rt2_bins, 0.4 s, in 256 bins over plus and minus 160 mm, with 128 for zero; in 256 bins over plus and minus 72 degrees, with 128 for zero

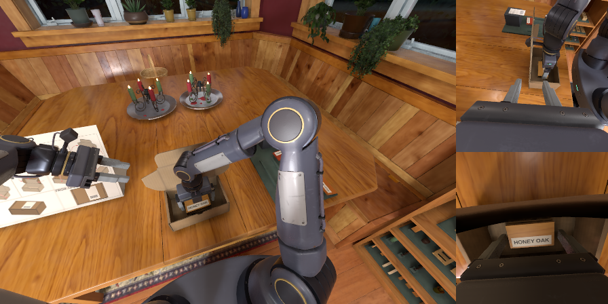R 388 -4 808, 0 0 -100, 6 -100 0, 108. L 442 185 1004, 5 -77 -64, -100 -7 0, 44. Base. Head -17 46. Camera 49 -23 1420, 66 -20 -72, -29 -96 0

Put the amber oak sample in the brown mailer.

0 129 104 186 128 128 128 5 128 128 128 128 128 128 153 128 128 128 128 128
